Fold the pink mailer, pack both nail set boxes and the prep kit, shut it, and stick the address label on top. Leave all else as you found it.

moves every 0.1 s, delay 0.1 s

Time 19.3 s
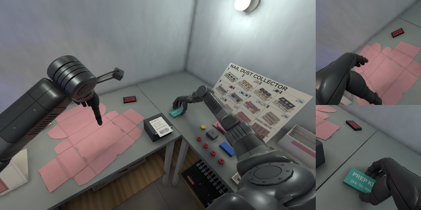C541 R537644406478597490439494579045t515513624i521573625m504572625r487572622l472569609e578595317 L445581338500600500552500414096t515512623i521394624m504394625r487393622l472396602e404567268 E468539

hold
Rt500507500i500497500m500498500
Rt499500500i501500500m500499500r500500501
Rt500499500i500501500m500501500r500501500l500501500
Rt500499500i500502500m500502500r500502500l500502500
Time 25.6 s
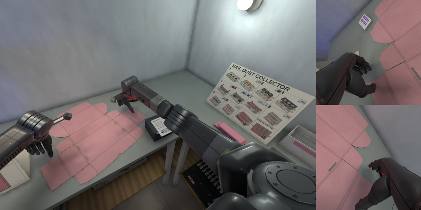C541 R458634401516599502426510567096t515488623i521606624m504606625r487606622l472603603e524584328 L383634329500596473582484444036t515478624i521428626m504428625r488427622l472425609e388577250 E469539

E595532
E603535
E590531
E558520
hold
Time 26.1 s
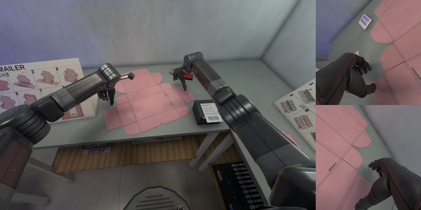C551 R542630402515599495465510593096t515488623i521606624m504606625r487606622l472603603e567581308 L442630373488596476547484413036t515478624i521428626m504428625r488427622l472425609e410574300 E496549

hold
hold
hold
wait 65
R500510498 L500509499
R500519498 L500519500
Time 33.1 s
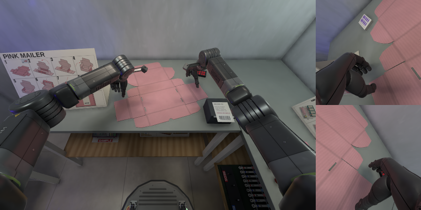C552 R552630400515599494471510595096t515488623i521606624m504606625r487606622l472603603e572580304 L451630377486596477542484410036t515478624i521428626m504428625r488427622l472425609e415573306 E500550

R500521498 L500521500
R499515499 L501515501
R499512498 L501512500
R498509498 L502509499
R498505498 L502505499
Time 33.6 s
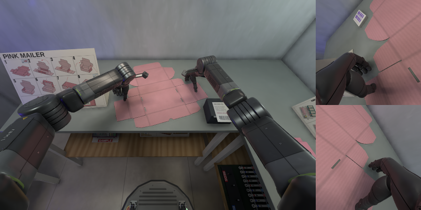C552 R552639399515599493471511595096t515488623i521606624m504606625r487606622l472603603e569582304 L452639377486596477542484411036t515478624i521428626m504428625r488427622l472425609e418577305 E500550

hold
Rm501501500
Li501499500
Li502499500
L501503498
Rm502502501 Li502498501
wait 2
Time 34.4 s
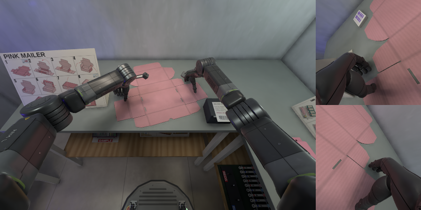C552 R552640400514599495471509595096t515488623i521606624m503605625r487606622l472603603e569583304 L452640378486597478542486410035t515478624i521429625m504428625r488427622l472425609e418578306 E500550

Rm502502500 Li501497501
hold
hold
Rm502503500 Li502496501
hold
hold
Li501495501
hold
hold
hold
Li501495501
Li501494501
hold
hold
Li502494501
hold
hold
Li502493501
hold
hold
hold
hold
Li501493501
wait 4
Rm501502499
Li501493502
hold
Rm501502500
Rm501501501 Li501493501
hold
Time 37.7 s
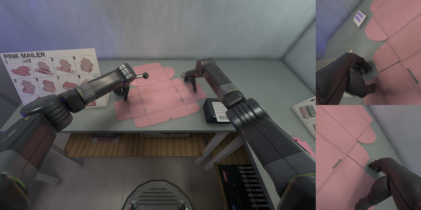C552 R552640400514599495471509595096t515488623i521606624m504607625r487606622l472603603e569583304 L452639378486597478542486410036t515478624i521428626m504428625r488427622l472425609e418578306 E500550

hold
Li501493500
hold
hold
hold
Li502493501
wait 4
Rm501501501
hold
hold
Rm501501500
hold
Li501493501
hold
hold
hold
Rm501501500
R500502497 L501503497
R498501492 L505501494
R495500487 L509500489i501493501
R493500484 L506500483499499500500
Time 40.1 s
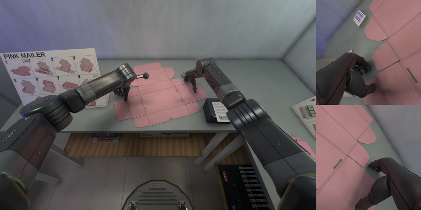C552 R551640399514599495471509595096t515488623i521606624m504608625r487606622l472603603e570584303 L453639377486597478542485410037t515478624i521425626m504428625r488427622l472425609e418578306 E500550

R491500483499498500500m501498500e511508493 L500500478499498500500i501500500
R488500482499497500500m500497500 L495501476499497500500i500503500
R487500483499497499500 L492501476499497500500i500505500e483501492
R486500484499497500500 L490501476498497500500i500505500
R487499484499497500500 L490500477i500506500
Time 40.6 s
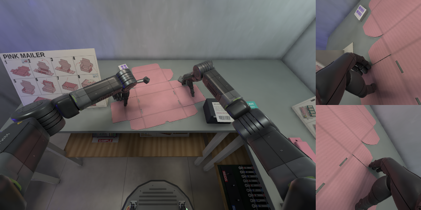C552 R546640391515599495468509594096t515488623i521606624m504607625r487606622l472603603e575590298 L452639367487597478545486412039t515478624i522422626m504428625r488427622l472425609e412579302 E500550

R487500484499498500500 L489500479499499499500
R487500485m500499501 L489500481i499504499
R492500490499499500500i502499500 L492500488499499500500
hold
R500500499
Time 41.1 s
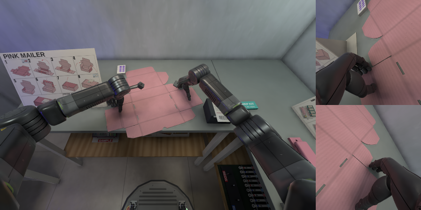C552 R540640384515599495465510593096t515488623i520606624m504606625r487606622l472603603e577593295 L447639358488596476547485413035t515478624i521429625m504428625r488427622l472425609e404580298 E500550

Li500499500
hold
Ri501499500
Ri501497501 Li501498500
Ri501495502
Ri501493502m501500500 Li501498501
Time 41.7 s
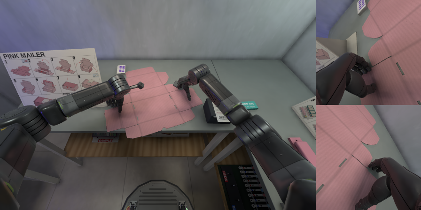C552 R540640384515599495465510593096t515488623i521604624m504606626r487606622l472603603e577593295 L447639358488596476548484414035t515478624i521429625m504428625r488427622l472425609e404580298 E500550

hold
Ri501495501
Ri500495501
Ri500494502
hold
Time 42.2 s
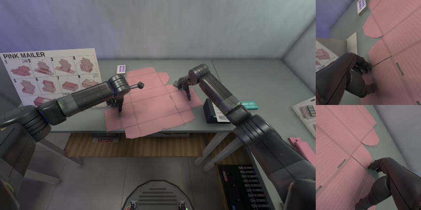C552 R540640384515599495465510593096t515488623i521598626m504606626r487606622l472603603e577593295 L447639358488596476548484414036t515478624i521428626m504428625r488427622l472425609e404580298 E500550

Li501498500
Ri501496501m499500500
Ri501498500
hold
Ri501499500
Ri501499500
hold
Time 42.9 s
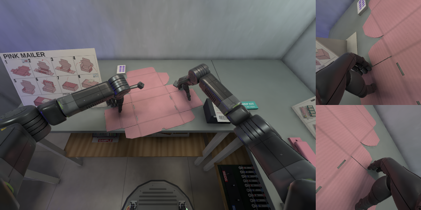C552 R539640384515599495465510593096t515488623i520597626m504606626r487606622l472603603e577593295 L447639358488596476548484414036t515478624i521428625m504428625r488427622l472425609e404580298 E500550

hold
Ri501498501
Ri501497501
Ri501498501 Li500498500
hold
Ri502499500
hold
Ri502500500
hold
hold
Ri501500500 Li501498501
hold
Ri501501500
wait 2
Ri501501499
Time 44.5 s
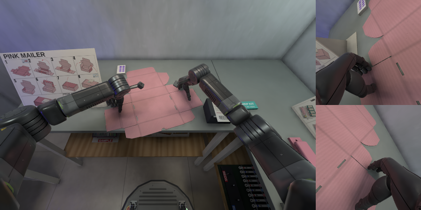C552 R540640384515599495465510593096t515488623i521598626m504606626r487606622l472603603e577593295 L447639358488596476548484414036t515478624i521428626m504428625r488427622l472425609e404580298 E500550

Ri501502499
Li501498500
Ri501501500
Ri501500500
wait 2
Ri501499501
Ri501498501
Ri501499500 Li500498500
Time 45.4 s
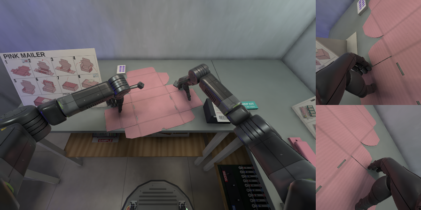C552 R540640384515599495465510593096t515488623i521598626m504606626r487606622l472603603e577593295 L447639358488596476548484414036t515478624i521428625m504428625r488427622l472425609e404580298 E500550

Ri501500500
hold
Ri501500500
hold
Ri501501500
Li501499501
hold
